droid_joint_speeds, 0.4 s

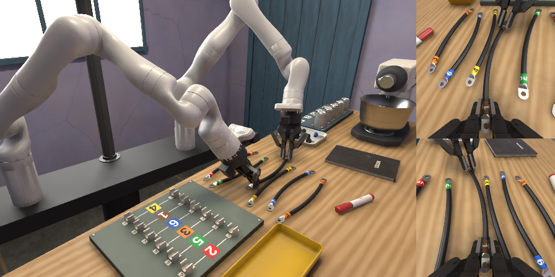R joints 35 53 -2 66 -37 38 78, 600 203 28, 14 58 -80, 99 -6 13, 11. L joints -36 37 -10 100 -39 47 124, 563 420 28, 31 -45 -84, -91 -41 -12, 11. Camera 1055 -333 469, -71 57 -41, 63 78 0

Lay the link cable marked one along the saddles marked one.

[0.00, -0.02, 0.01, 0.00, 0.01, 0.02, -0.02, 1.00, 0.01, -0.04, 0.00, 0.00, 0.01, 0.03, -0.03, 1.00]
